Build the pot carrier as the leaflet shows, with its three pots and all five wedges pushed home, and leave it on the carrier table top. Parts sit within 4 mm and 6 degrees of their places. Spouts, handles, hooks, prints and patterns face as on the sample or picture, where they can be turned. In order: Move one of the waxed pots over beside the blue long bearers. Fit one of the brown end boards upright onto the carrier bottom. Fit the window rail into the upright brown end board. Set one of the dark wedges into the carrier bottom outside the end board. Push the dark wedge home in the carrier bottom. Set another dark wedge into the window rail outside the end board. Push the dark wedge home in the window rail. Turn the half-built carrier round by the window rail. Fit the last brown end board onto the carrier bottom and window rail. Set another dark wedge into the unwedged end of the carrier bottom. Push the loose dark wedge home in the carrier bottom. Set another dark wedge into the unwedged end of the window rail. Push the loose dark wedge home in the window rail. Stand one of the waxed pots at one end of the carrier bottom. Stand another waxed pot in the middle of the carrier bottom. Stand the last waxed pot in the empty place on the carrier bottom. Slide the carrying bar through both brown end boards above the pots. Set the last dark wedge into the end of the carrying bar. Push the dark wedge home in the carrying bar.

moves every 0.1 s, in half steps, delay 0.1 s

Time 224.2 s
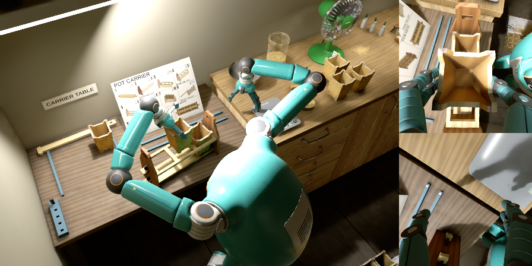C549 R548822581501600500590499457126t500424646i512574647m488574647e618768556 L471798518537588529561500421083t500551646i512450647m488451647e425778439

L502536496
L500548498
L500556500
L500556500
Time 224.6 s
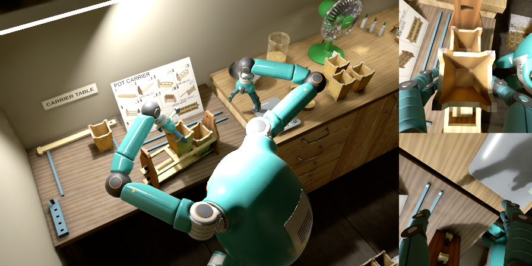C549 R548822581501600500590499457126t500424646i512574647m488574647e618768556 L471805518537588529561501421083t500551646i512450647m488451647e423782437

L502554498502500500500
L500550498
L500542500
L500534500e498512496
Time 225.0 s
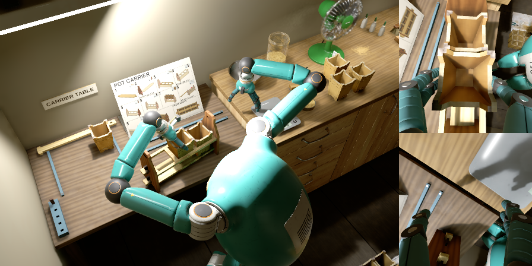C549 R548822581501600500590499457126t500424646i512574647m488574647e618768556 L471817518537588530561502421083t500551646i512450647m488451647e422789435

L502524500
L500514500
L500506500
L500502500
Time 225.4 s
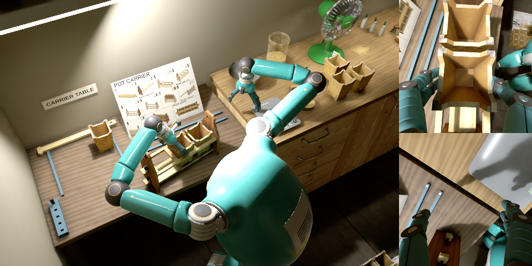C549 R548822581501600500590499457126t500424646i512574647m488574647e618769556 L471823518537588530561502421083t500551646i512450647m488451647e421792435

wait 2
L500502500t500491500i500508500m500508500
Lt500501500i500500501m500500501
Lt500501500i500498500m500498500
Lt500502500i500497500m500497500
Lt500503500i500497500m500497500
Lt500508500i500493500m500493500
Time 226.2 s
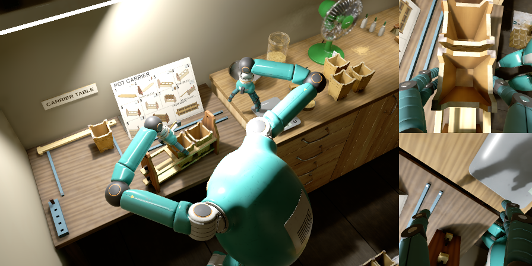C549 R548822581501600500590499457126t500424646i512574647m488574647e618769556 L471823518537588530561502421088t500553645i512447647m488448647e421792435

Lt500509500i500492500m500491500
hold
Lt500503500
hold
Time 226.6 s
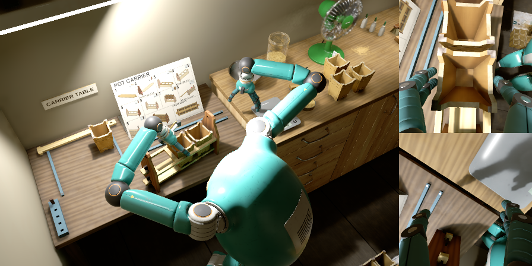C549 R548822581501600500590499457126t500424646i512574647m488574647e618769556 L471823518537588530561502421105t500562646i512439647m488440647e421792435

hold
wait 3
L494486496
L484462488
L468438483
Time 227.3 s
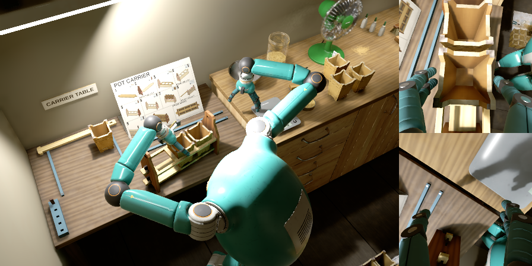C549 R548822581501600500590499457126t500424646i512574647m488574647e618769556 L470821517537588530561502421106t500562646i512439647m488439647e421792434

L454422483
L444428501
L439448528
L445466541
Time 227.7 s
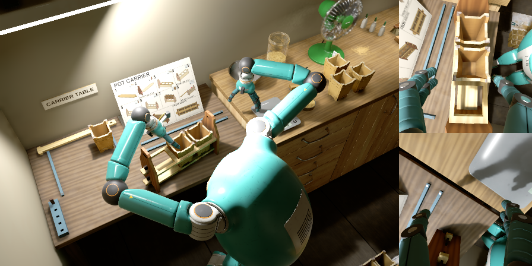C549 R548822580501600500590499457126t500424646i512574647m488574647e618769556 L460806516536588530561502421106t500562646i512439647m488439647e421785432

L457476539
L473486527
L488494510
hold
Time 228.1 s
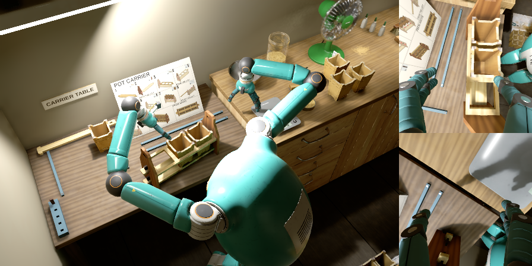C549 R548822581501600500590499457126t500424646i512574647m488574647e618769556 L452802523537588530561502421106t500562646i512439647m488439647e424781438

hold
hold
B501501497
B502504490
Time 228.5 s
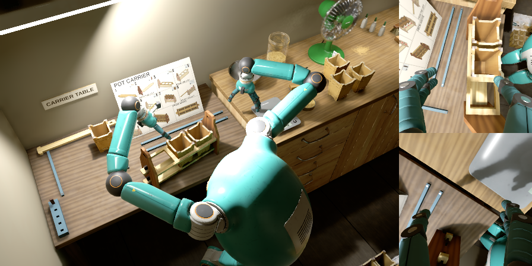C549 R549822581501600500590499457126t500424646i512574647m488574647e618769556 L452801523536588530561502421106t500562646i512439647m488439647e424781438

B504509478
B506515466
B509520456
B511523447
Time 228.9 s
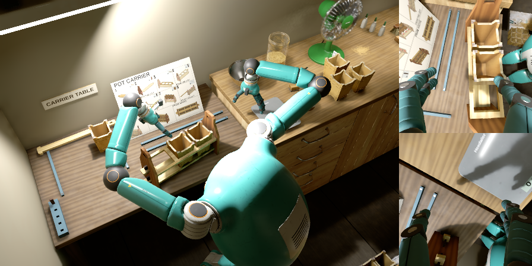C549 R555822577501600500587499450126t500424646i512574647m488574647e621769550 L454801528538588527554502416106t500562646i512439647m488439647e420781443

B513526439
B514529432
B515531427
B516532424
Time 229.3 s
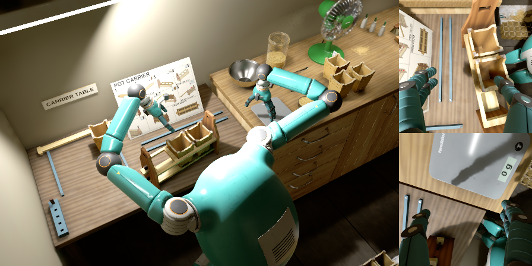C549 R568822566500600500576499435126t500424646i512574647m488574647e627769528 L459801537543588519537502407106t500562646i512439647m488439647e411781460

B516533422
B516533422
B516532425
B515530429
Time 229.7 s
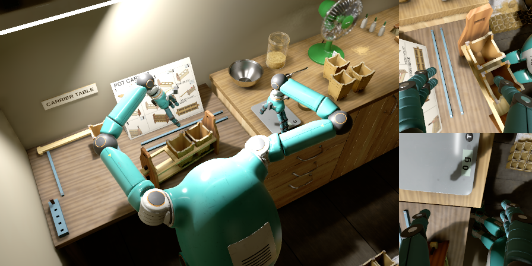C549 R581822549500600500558499419126t500424646i512574647m488574647e630769498 L469801546546588509515502401106t500562646i512439647m488439647e404781483

B514528434
B512525441
B510521450
B508517459
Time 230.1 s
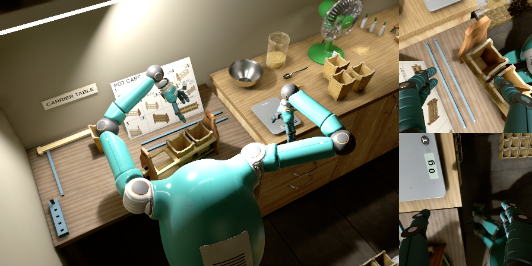C549 R589822534500600500542499409126t500424646i512574647m488574647e627769473 L478801553547588499495502400106t500562646i512439647m488439647e402781503

B506513470
B503508481
hold
hold
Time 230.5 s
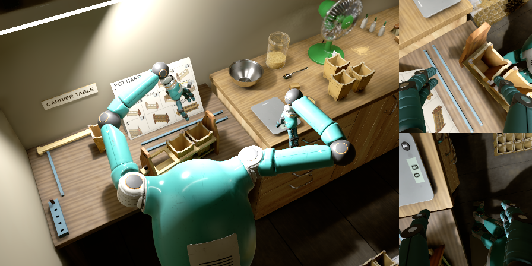C549 R591822527500600499534499406126t500424646i512574647m488574647e624769461 L482802555547588496487502401106t500562646i512439647m488439647e403781513

hold
hold
hold
hold
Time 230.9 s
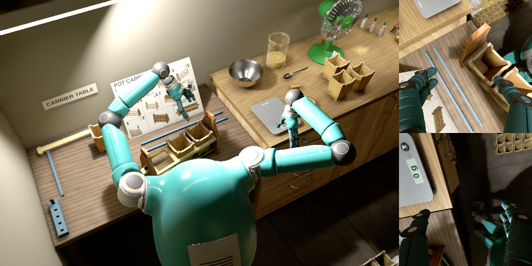C549 R592822527500600499534499406126t500424646i512574647m488574647e624769461 L482801554547588496488502401106t500562646i512439647m488439647e403781513

hold
L476496499500494504500
L446494497500490510500
L416500494500486514500
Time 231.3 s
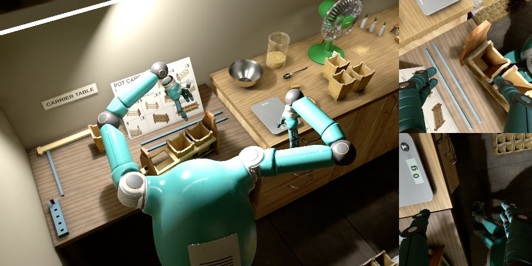C549 R592822527500600499534499406126t500424646i512574647m488574647e624769461 L479801554545589497491502400106t500562646i512439647m488439647e402781513

L396508493500484516500
L382512493500484516500
L376510495498484516500e435492452
L376508493498482514500
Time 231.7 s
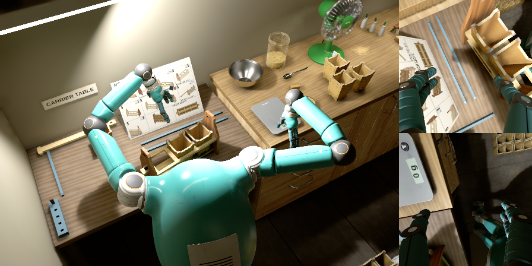C549 R592822527500600499534499406126t500424646i512574647m488574647e624769461 L455803553535594503502502400106t500562646i512439647m488439647e389780506

L378506493498484514500
L376504493496484516500
L376500495496484516500
L376500495496484516500e465482455
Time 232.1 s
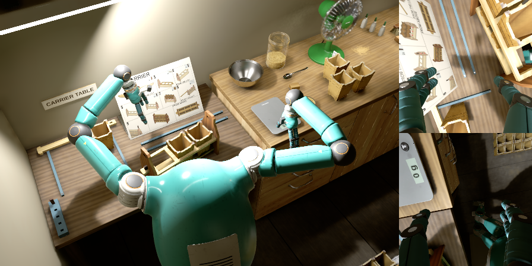C549 R592822527500600499534499406126t500424646i512574647m488574647e624769461 L428804552524597505515501401106t500562646i512439647m488439647e377779495

L378498493496484516500e471472451
L378496493496482516500e477474461
L378500495494482514500e481488466
L384504497494484514500e487482470
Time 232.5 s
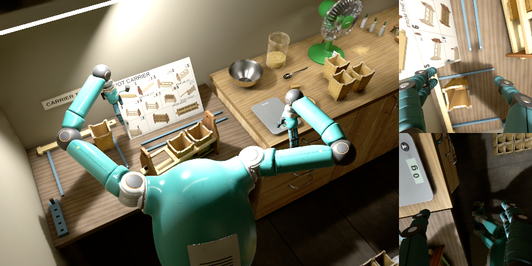C549 R592822527500600499534499406126t500424646i512574647m488574647e624768461 L400804551512599504527501404106t500562646i512439647m488439647e370774485

L394510497494486514500e491484478
L414520496496486514500
L434534496496488510500
L460544497496492508500
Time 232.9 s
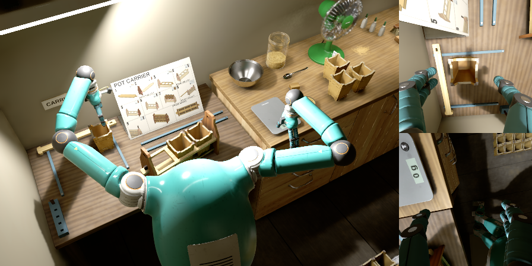C549 R592822527500600499534499406126t500424646i512574647m488574647e624769461 L379807550503600501538500407106t500562646i512439647m488439647e367773480

L482546500
L496538500500498502500
L500530500
L500516500
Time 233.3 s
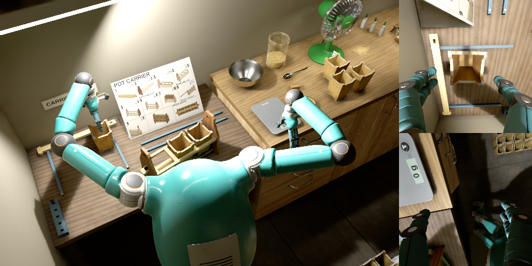C549 R592822527500600499534499406126t500424646i512574647m488574647e624769461 L375816550500600500541500409106t500562646i512439647m488439647e365776479

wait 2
L502500500
L502502500
L502512494500498502500
L504522490500496504500
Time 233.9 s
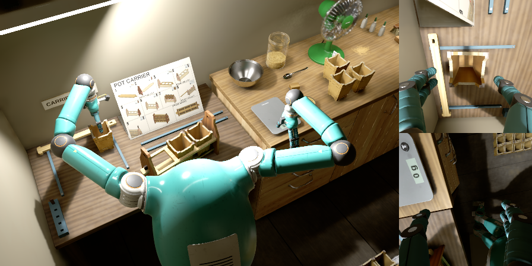C549 R592822527500600499534499406126t500424646i512574647m488574647e624769461 L375817550500600500541500409106t500562646i512439647m488439647e365777478

L502532492
L502536498
L500536500
L500536500
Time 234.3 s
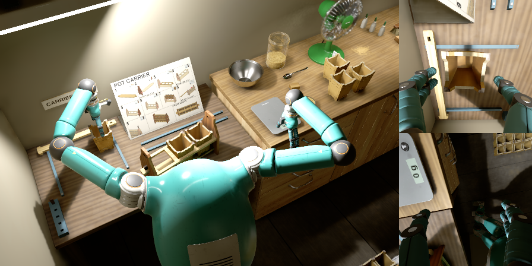C549 R592822527500600499534499406126t500424646i512574647m488574647e624769461 L375824548498600500542501409106t500562646i512439647m488439647e363779476

L500534500
L500530500e498502498
L500522500
L500512500
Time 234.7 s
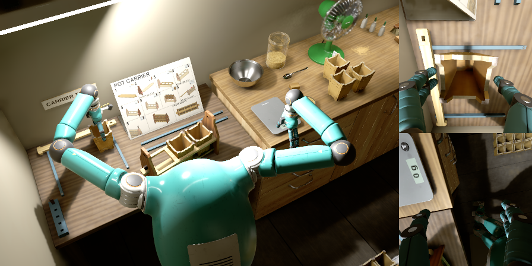C549 R592822527500600499534499406126t500424646i512574647m488574647e624769461 L375831549498600500542501409106t500562646i512439647m488439647e363781476

L500508500
hold
hold
Lt500493500i500503500m500503500
Li500504500
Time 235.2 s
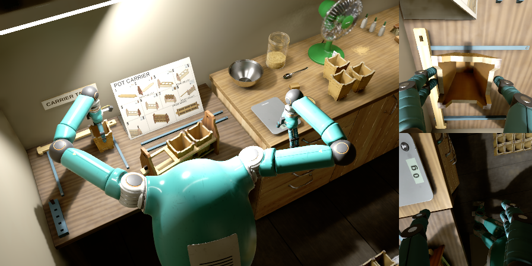C549 R592822527500600499534499406126t500424646i512574647m488574647e624768461 L375833549498600500542501409106t500562646i512439647m488439647e363781476

Li500504500m500503500
Li500504500m500504500
Li500504500
Li500504500m500504500
Lt500498500i500504500m500504500
Li500505500m500504500
Lt500497500i500505500m500504500
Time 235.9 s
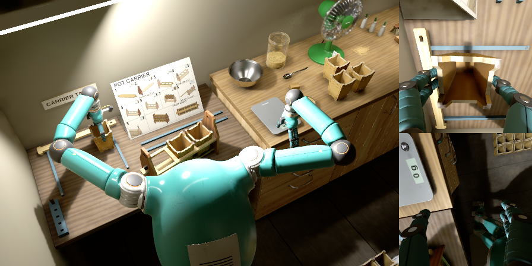C549 R592822527500600499534499406126t500424646i512574647m488574647e624768461 L375833549498600500542501409091t500555646i512447647m488447647e363781476

Lt500497500i500505500m500504500
Lt500497500i500499500m500504500
Lt500502500m500504500
Lt500495500i500505500
Lt500488500i500511500m500509500
Lt500481500i500515500m500512500
Lm500513500
Lt500482499i500515499m500514499
hold
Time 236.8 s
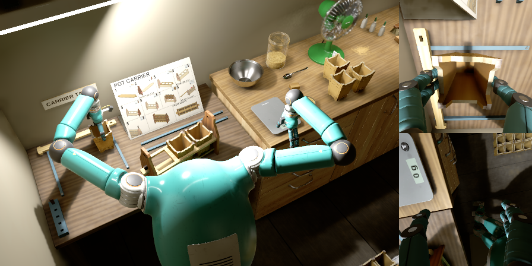C549 R592822527500600499534499406126t500424646i512574647m488574647e624768461 L375833549498600500542501409083t500551646i512451647m488451647e363781476

hold
L500484500
L502466500
L506444498
L514430494
